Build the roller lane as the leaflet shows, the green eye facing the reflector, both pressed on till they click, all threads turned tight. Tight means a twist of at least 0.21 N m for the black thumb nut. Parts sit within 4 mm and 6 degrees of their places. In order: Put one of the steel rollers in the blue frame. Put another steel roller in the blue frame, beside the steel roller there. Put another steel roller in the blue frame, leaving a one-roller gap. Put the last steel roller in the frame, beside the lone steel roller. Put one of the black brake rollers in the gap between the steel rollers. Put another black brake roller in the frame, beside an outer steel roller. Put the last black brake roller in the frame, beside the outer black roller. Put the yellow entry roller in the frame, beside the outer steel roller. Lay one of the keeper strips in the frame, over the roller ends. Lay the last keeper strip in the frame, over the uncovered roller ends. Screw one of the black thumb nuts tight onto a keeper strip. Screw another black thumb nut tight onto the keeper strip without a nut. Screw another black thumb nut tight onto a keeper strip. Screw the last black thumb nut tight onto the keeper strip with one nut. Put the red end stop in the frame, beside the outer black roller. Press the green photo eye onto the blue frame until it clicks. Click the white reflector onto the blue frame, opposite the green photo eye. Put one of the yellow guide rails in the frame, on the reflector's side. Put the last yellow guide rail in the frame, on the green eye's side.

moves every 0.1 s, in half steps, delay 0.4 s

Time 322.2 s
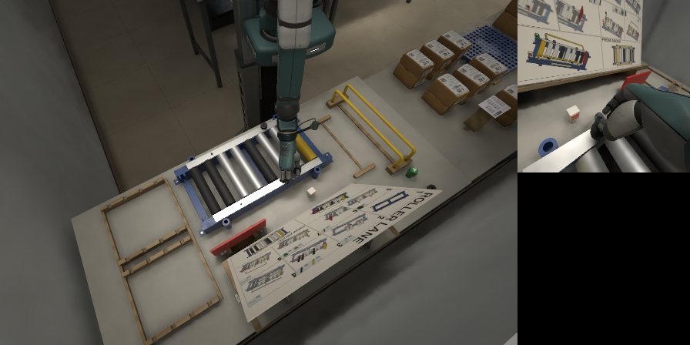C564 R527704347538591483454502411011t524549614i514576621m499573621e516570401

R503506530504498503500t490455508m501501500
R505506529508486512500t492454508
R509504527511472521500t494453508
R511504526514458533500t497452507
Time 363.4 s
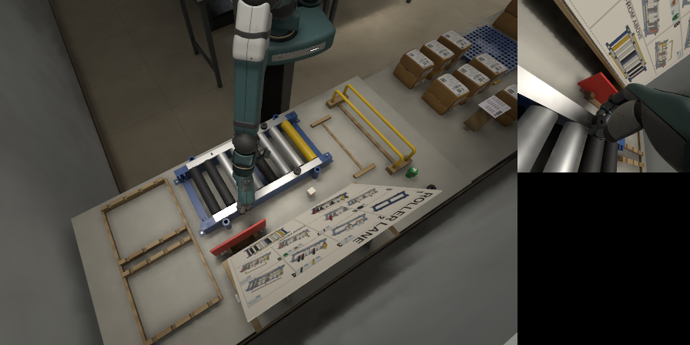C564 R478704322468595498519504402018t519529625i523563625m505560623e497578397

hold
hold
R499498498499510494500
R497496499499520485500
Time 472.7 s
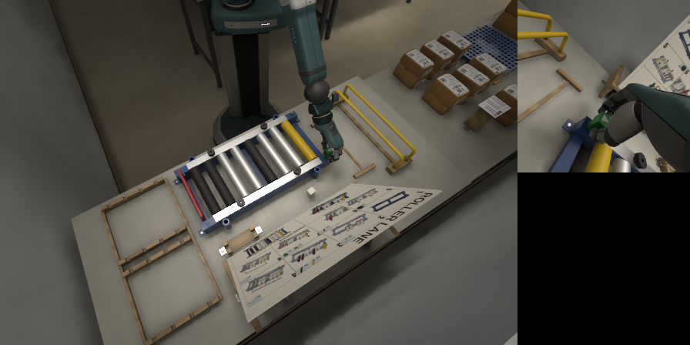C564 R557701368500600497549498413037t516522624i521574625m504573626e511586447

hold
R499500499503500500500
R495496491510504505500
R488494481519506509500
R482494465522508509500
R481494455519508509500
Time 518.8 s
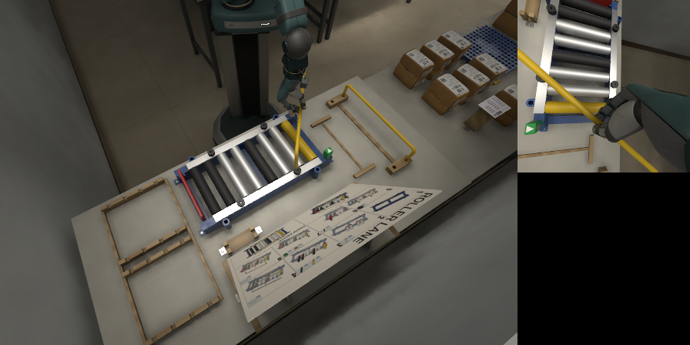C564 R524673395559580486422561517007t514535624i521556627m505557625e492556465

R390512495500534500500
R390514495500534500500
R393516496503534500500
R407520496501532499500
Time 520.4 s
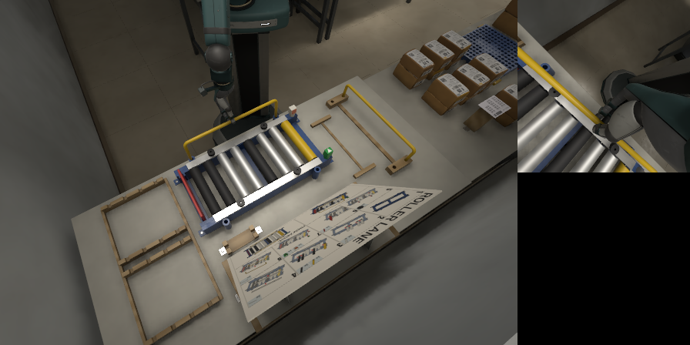C564 R469683392533580450457560567007t514535624i521556627m505557626e472558461

R495500507500502500500
R494500505
R494498505
hold
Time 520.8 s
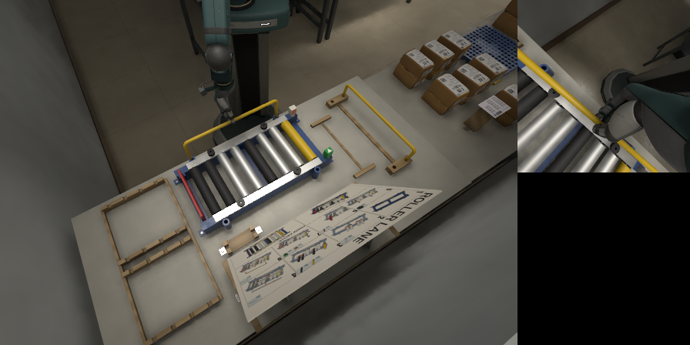C564 R469683392532580449457560568007t514535624i521556627m505557626e472558461

R499498501500502500500
R500500500
R500500500500502500500
hold
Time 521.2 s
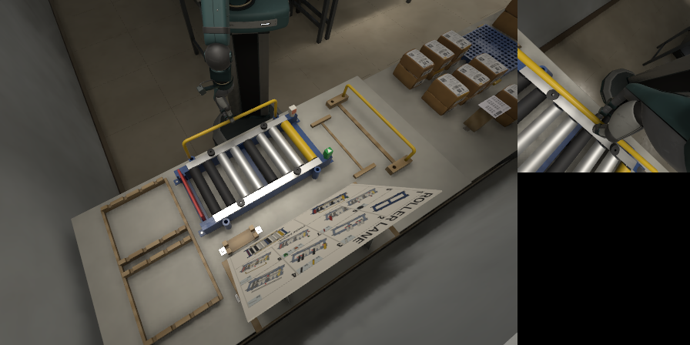C564 R468683393532580449458560568007t514535624i521556627m505557626e471557461

hold
hold
R500498500500502500500
hold
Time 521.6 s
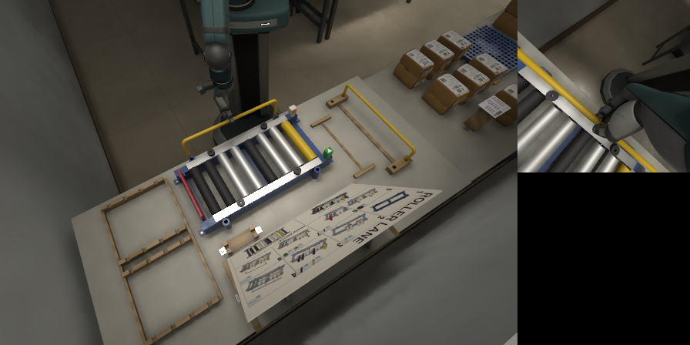C564 R468683393531580449459560569007t514535624i521556627m505557626e471557461

hold
hold
hold
hold
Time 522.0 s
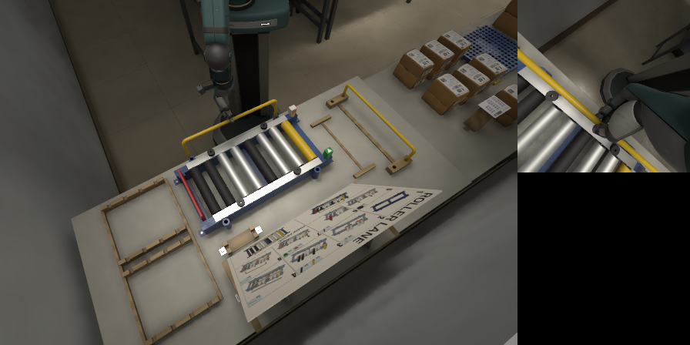C564 R468683393531580448459560569007t514535624i521556627m505557626e471557461

hold
hold
hold
hold
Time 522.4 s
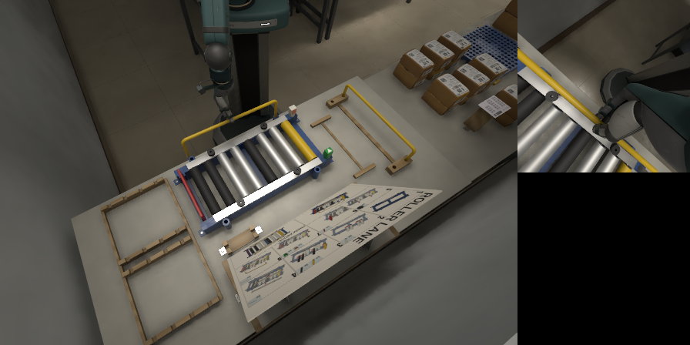C564 R468683393531580448459560569007t514535624i521556627m505557626e471557461

R500500503
hold
R500500503
R499500501
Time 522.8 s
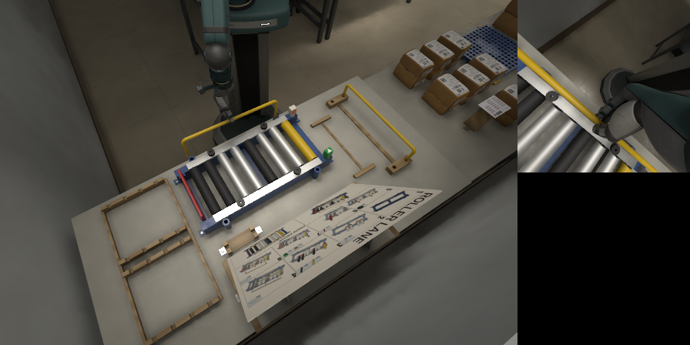C564 R468683393531580448459560569007t514535624i521556627m505557626e471557461

R497502503497500500500
R499506501
R500508503
R501510501
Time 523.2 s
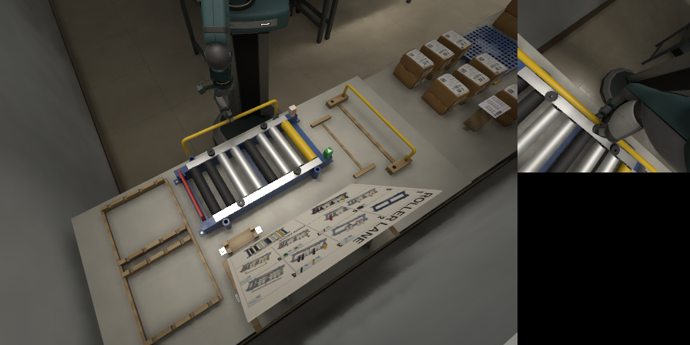C564 R468683394531580448459560569007t514535624i521556627m505557626e471557461

R500512500
R500512500
R499510501
R499508501
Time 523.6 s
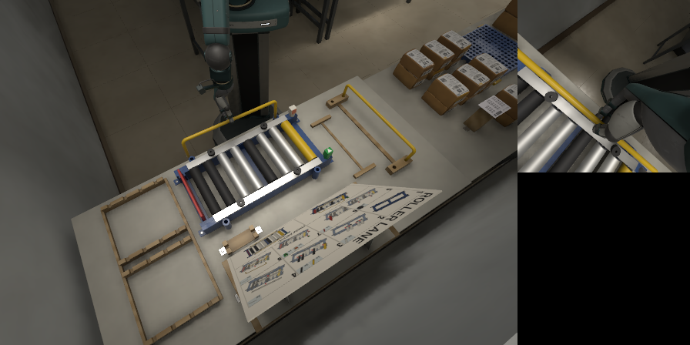C564 R468684394531579447459561568007t514535624i521556627m505557626e471558461

R500508500
hold
R500502500
hold
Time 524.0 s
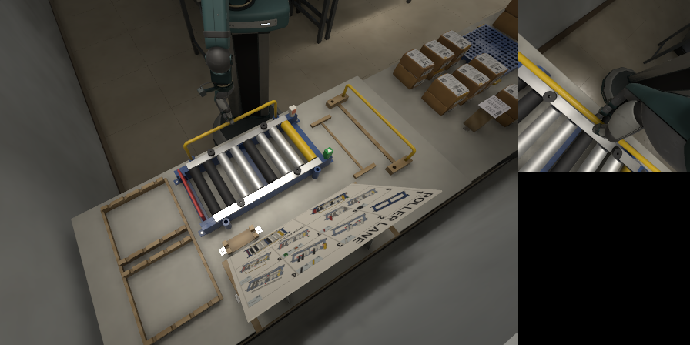C564 R468687394531579447459561568007t514535624i521556627m505557625e471559459

hold
hold
R500502500
R500506500
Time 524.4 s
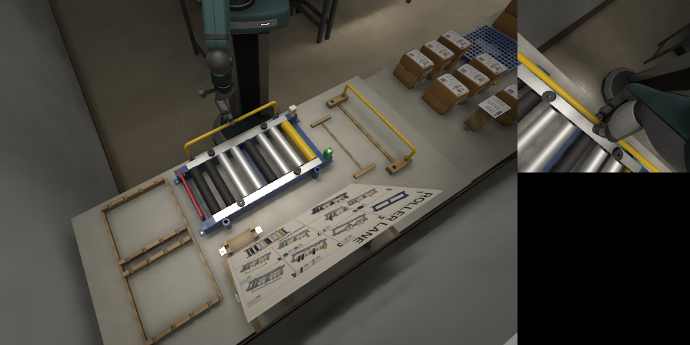C564 R468688394531579447459561568007t514535624i521556627m505557625e471559459

hold
hold
R499502499
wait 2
R497500500500502500500
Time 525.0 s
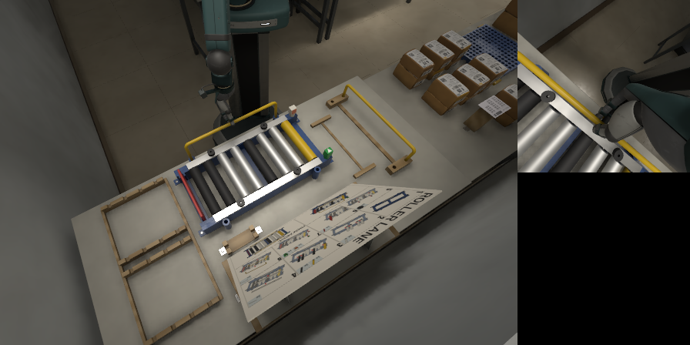C564 R468688394531579447459561568007t514534624i521556627m505557625e471560458

hold
hold
R497498497
hold
hold
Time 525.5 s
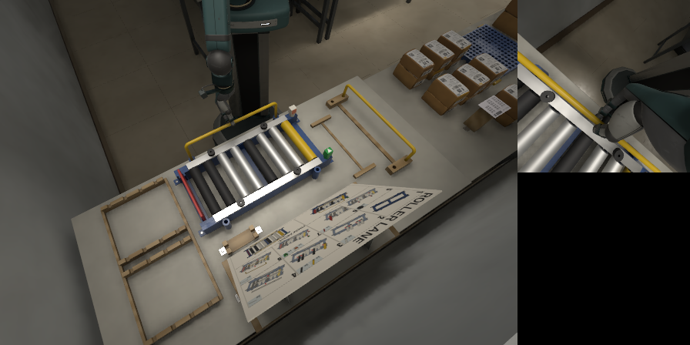C564 R468689394530579447460561569007t514535624i521556627m505557625e471560458

hold
hold
hold
hold
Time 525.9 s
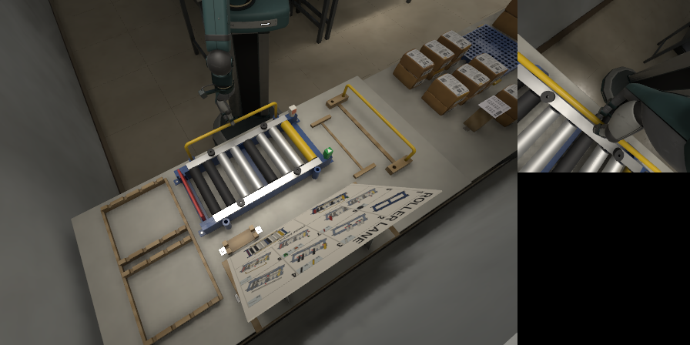C564 R468689394530579447460561569007t514535624i521556627m505557625e471560458

R496498498500502500500
hold
hold
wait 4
R496498498
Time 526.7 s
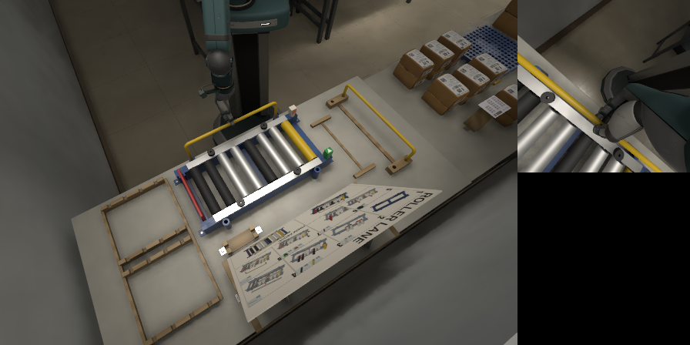C564 R468688394530580447460561569007t513535624i521556627m505557625e471560458

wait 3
R497500497500502500500
hold
hold
R496498498
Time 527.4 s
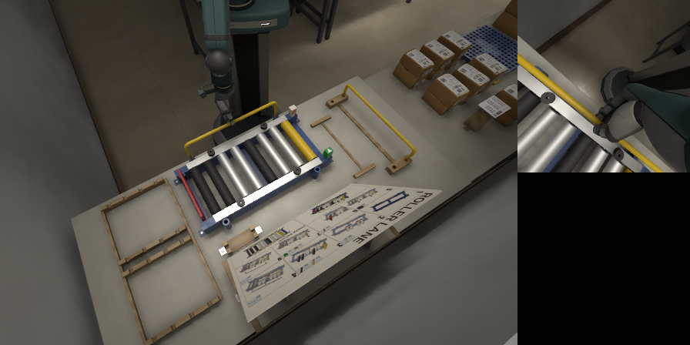C564 R468688394530580447460561569007t513535624i521556627m505557625e471560458

hold
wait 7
R497500500500502500500
hold
R496498498
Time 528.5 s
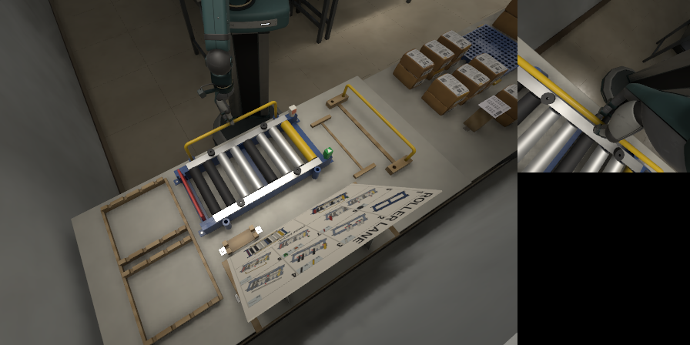C564 R468688394529580447461561569007t513535624i521556627m505557625e471560458

hold
hold
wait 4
R497498500500502500500
hold
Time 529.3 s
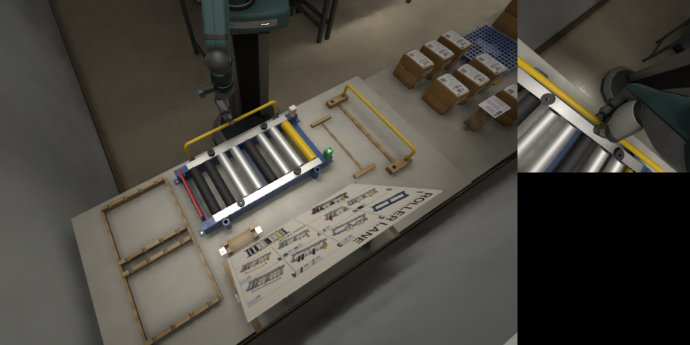C564 R467688394529580447462561570007t513535624i521556627m505557625e471560459

hold
hold
hold
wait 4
R497498500500502500500
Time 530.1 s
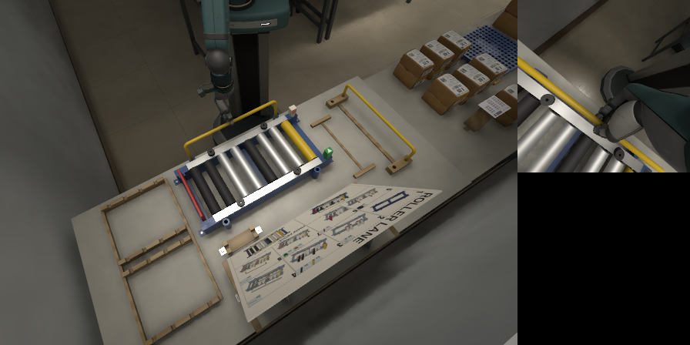C564 R467688394528580447462561570007t513535624i521556627m505557625e471559459

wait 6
R497498500
hold
hold
hold
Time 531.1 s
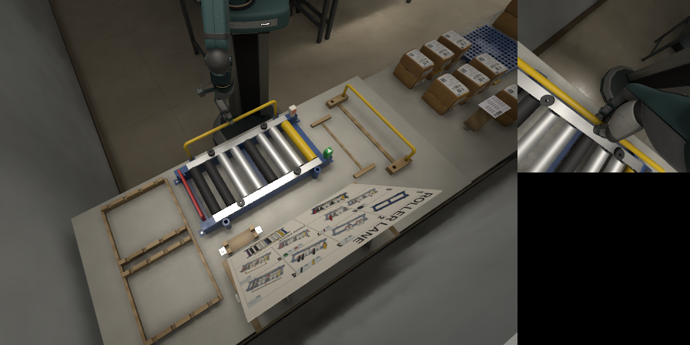C564 R467687394528580446463561570007t513535624i521556627m505557625e471559459

R499500499500502500500
hold
hold
R500492500
R503484500500498500500
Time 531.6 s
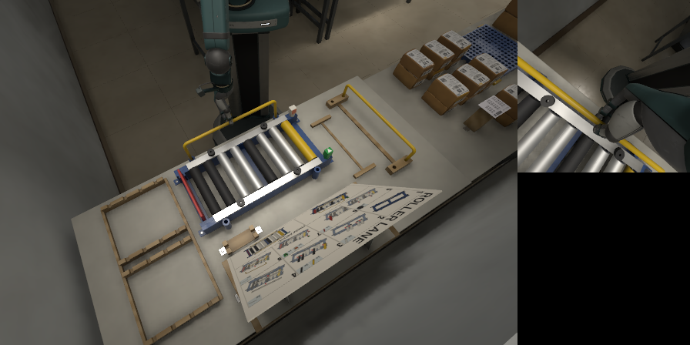C564 R467687394528580446463561571007t513535624i521556627m505557625e471559459

R504480502
R504482502500498500500
R503486500500498500500
R501490499500496500500
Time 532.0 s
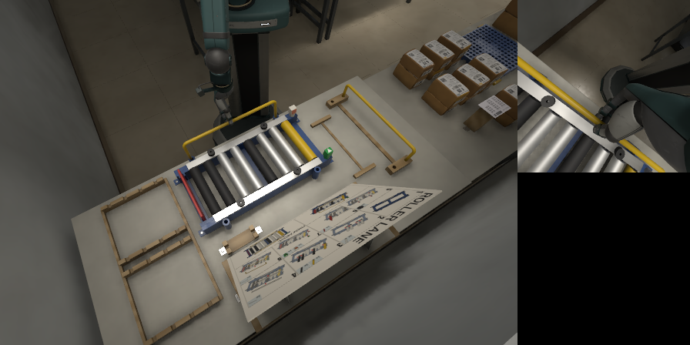C564 R467685394528580446463561570007t513535624i521556627m505557625e471558460

hold
R500498500500498500500
R500498500500498500500
R500498500500496500500
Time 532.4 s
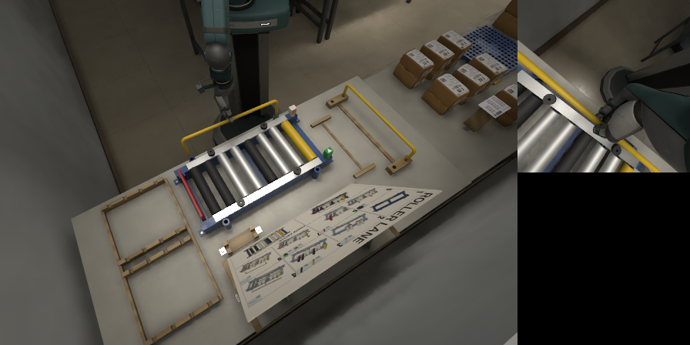C564 R468683394529580447462561570007t513535624i521556627m505557626e471557462

hold
hold
hold
hold
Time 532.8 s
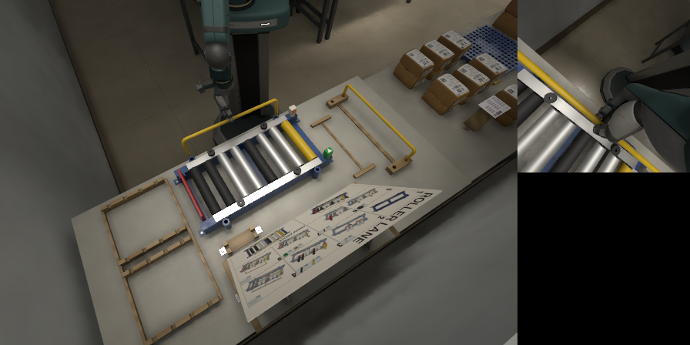C564 R468683394530580447460560569007t513535624i521556627m505557626e471557462

hold
hold
hold
hold
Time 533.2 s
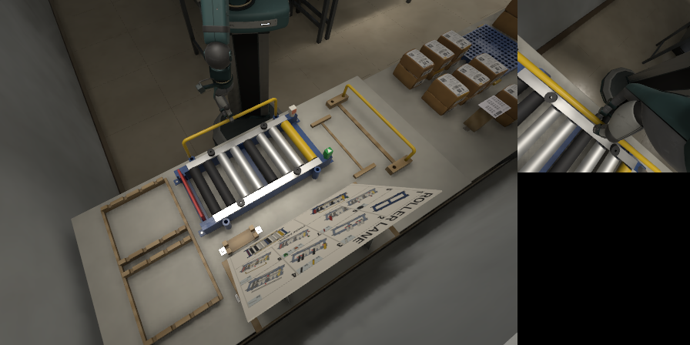C564 R468683394530580448460561569007t513535624i521556627m505557626e471557462

hold
hold
hold
hold
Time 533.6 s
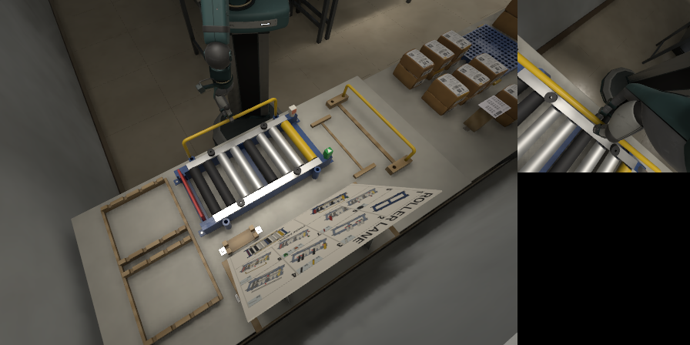C564 R468683394530580448460561569007t513535624i521556627m505557626e471557462

R500500500
hold
R499502501
hold
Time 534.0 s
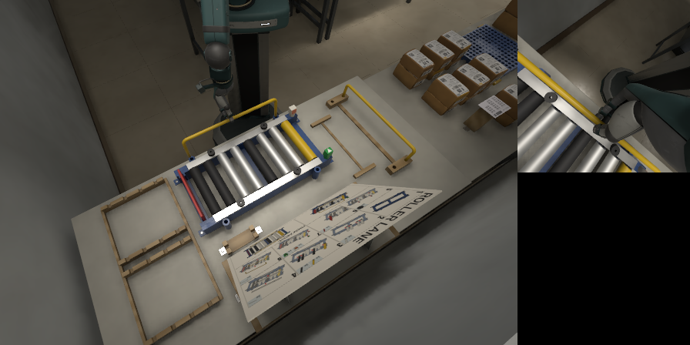C564 R468683394530580448460561569007t513535624i521556627m505557626e471557462

hold
R500500500
R500500500500502500500
R500500500
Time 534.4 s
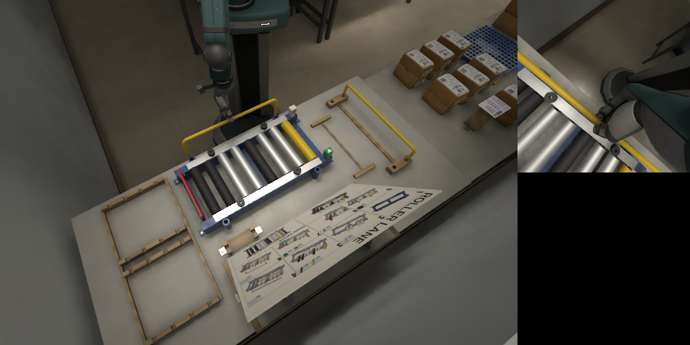C564 R468683394530580448460561569007t513535624i521556627m505557626e471557461

R500500500
hold
R499500501
R499502501
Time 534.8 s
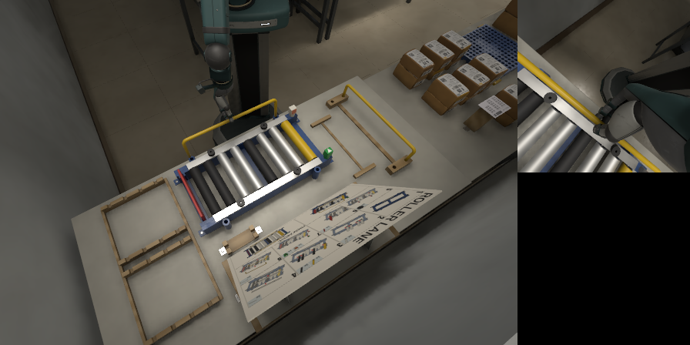C564 R468683394530580447461560569007t513535624i521556627m505557626e471557461

hold
R500502500500502500500
R500504500
R500506500
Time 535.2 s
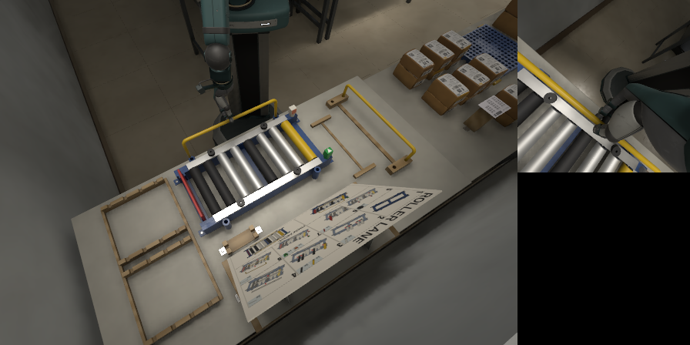C564 R468684394530580447461561569007t513535624i521556627m505557626e471557461

R500508500
R500508500
R500508500
R500508500
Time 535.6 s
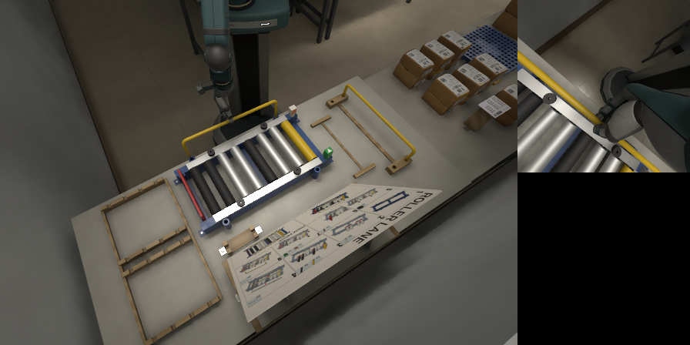C564 R468685394529580447461560570007t513535624i521556627m505557626e471558460

R499508501
R499506501
R500504500
R500502500
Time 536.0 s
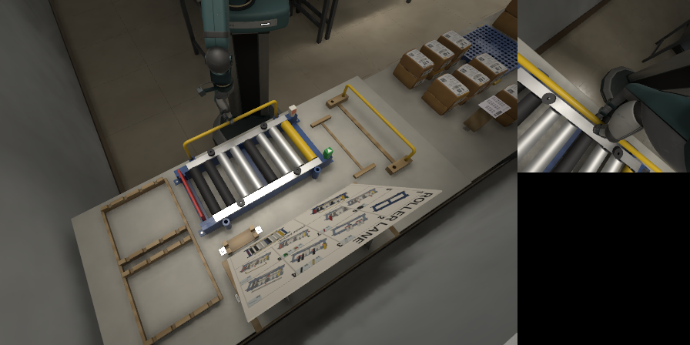C564 R468687394529580447461560570007t513535624i521556627m505557626e471559459

hold
hold
hold
R500502500
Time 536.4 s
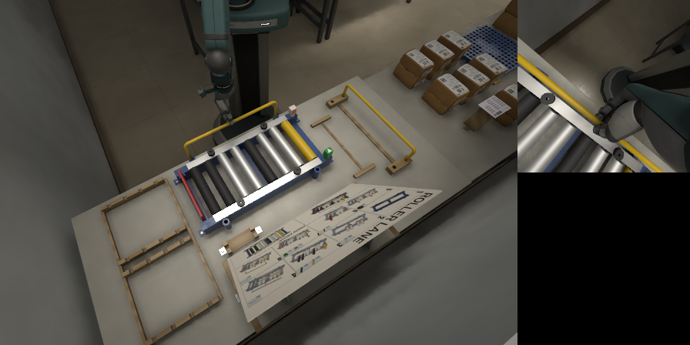C564 R468688394529580447461560569007t513535624i521556627m505557625e471560459

R500506500
hold
hold
R499502499
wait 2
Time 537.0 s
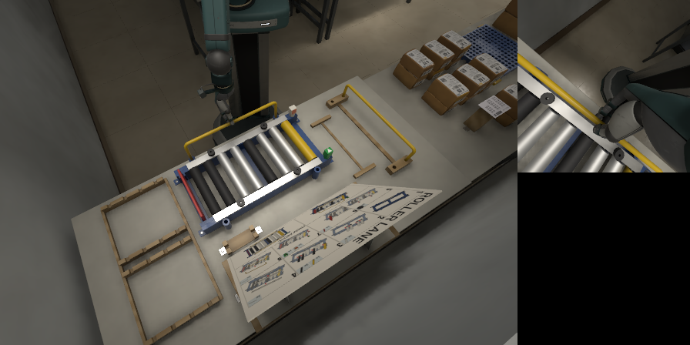C564 R468689394529580447461560569007t513535624i521556627m505557625e471560458

hold
R496502498
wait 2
R497502497
R497502497500502500500
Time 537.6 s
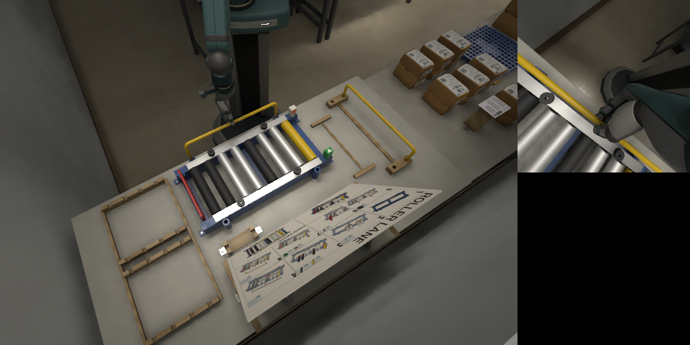C564 R468689394529580447461560570007t513535624i521556627m505557625e471560458

hold
R496504498
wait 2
R497502497
R497502497500502500500
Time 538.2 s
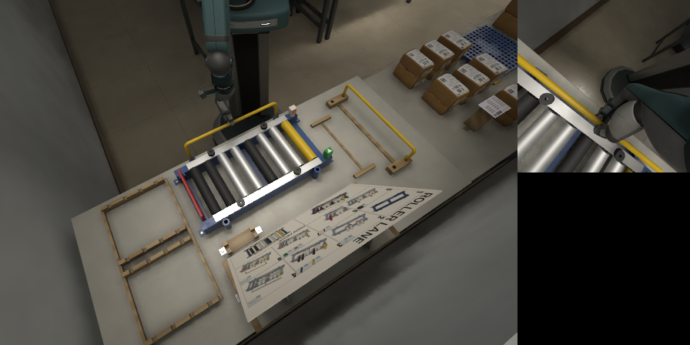C564 R468689394529580447462560570007t512535624i521556626m505557625e471560458

hold
hold
Rt504506498
Rt504504499i499494498
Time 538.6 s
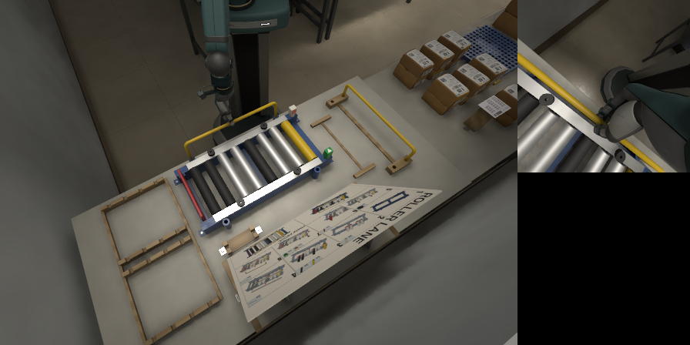C564 R467690394529580447462560570005t513536623i521555626m505557625e471561457

Rt505504499
Rt503504499
hold
Rt501505498
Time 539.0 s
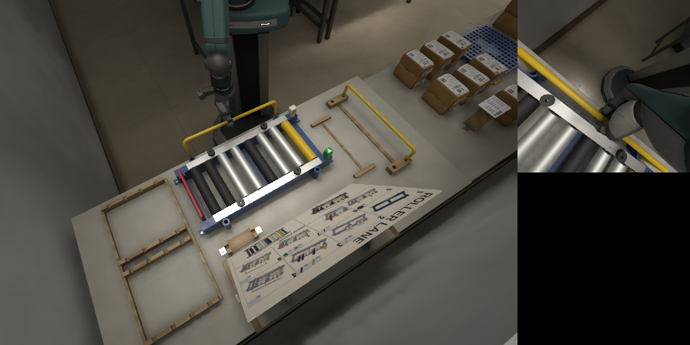C564 R467690394528580447462560570000t515541622i521553626m505553624e470561457

hold
R500492500
R501484501
R501478501
R500478503
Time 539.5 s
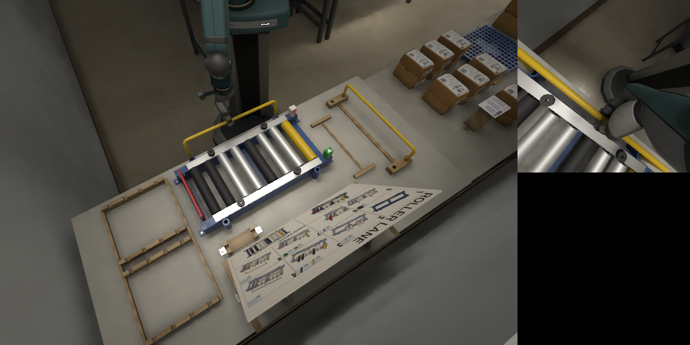C564 R467690394528580447462560570000t516541622i521553626m505552623e470561457

R501480501500498500500
R501482501
R501486501
R501490501
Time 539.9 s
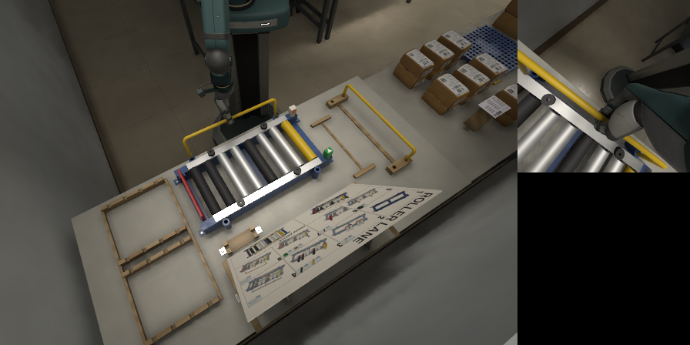C564 R467686394528580447462560570000t516541622i520553626m505552623e471559460

R500494500
R500498500500498500500
hold
hold
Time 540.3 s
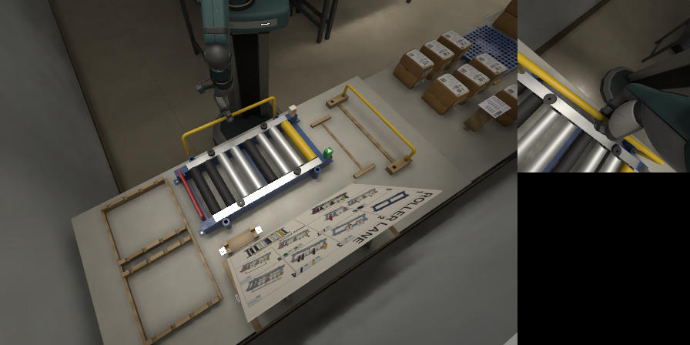C564 R468683394529580447462561570000t516541622i520552626m505552623e471557461

hold
hold
hold
hold
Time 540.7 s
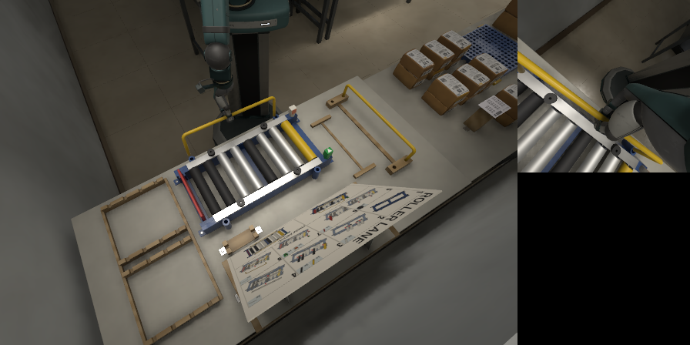C564 R468683394529580447461561569000t516541622i520552626m505553623e471557461

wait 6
R500498500
hold
R503498500
hold
hold
R501500499
R503500497
R506498497500498500500
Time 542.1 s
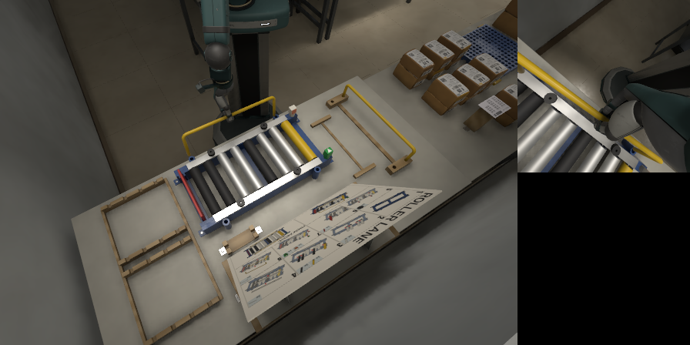C564 R468683394529580447461561569000t516541622i520552626m505553623e471557461

R506498497
hold
hold
R501498499
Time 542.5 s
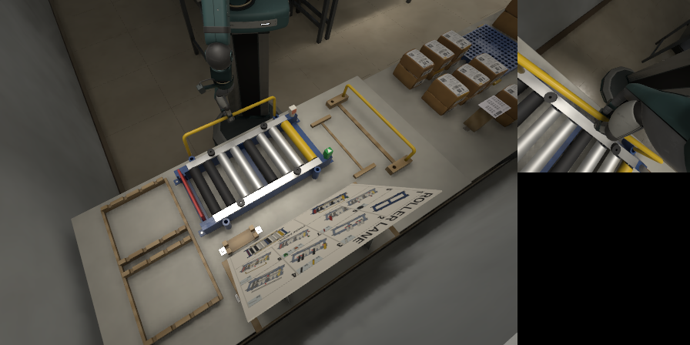C564 R469683394529580447461561569000t516541622i520552625m505553623e472557461

hold
R503500500500498500500
R500500500
hold
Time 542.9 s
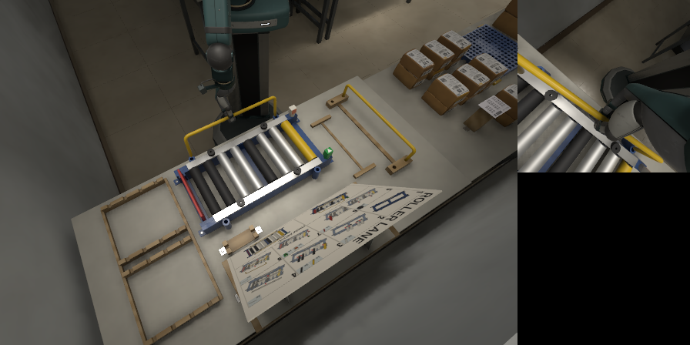C564 R469683393530580447460561569000t516541622i520552625m505553623e472557461

hold
hold
hold
hold
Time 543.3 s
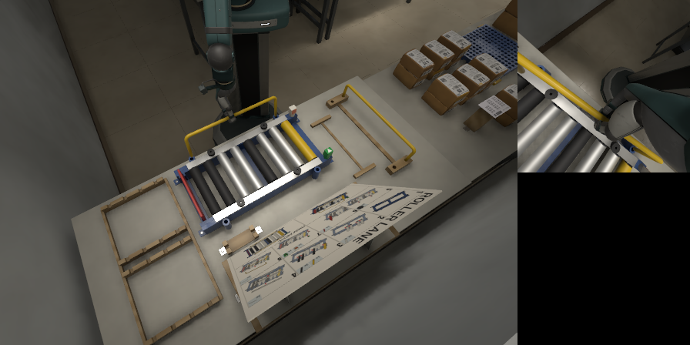C564 R470683393530580448460561569000t516541622i520552625m505553623e472557461

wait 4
R501498499
hold
R501500499
R501500499
R503498497
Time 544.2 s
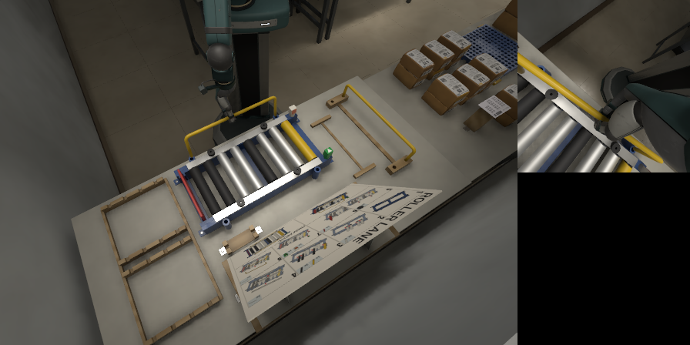C564 R470683393530580447460561569000t516541622i520552625m505553623e472557461

R503498497500498500500
hold
R500500497
hold
